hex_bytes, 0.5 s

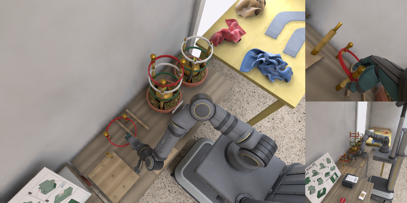R -123 1041 217, -23 94 27, -60 -35 71, 36, tips 13 15 104, 21 63 105, 5 63 105. Base. Camera 1106, -1 92 39, 100 2 0

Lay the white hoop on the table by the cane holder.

7E18CB61B7D98157EA8B3800800800800800800800800800800800800
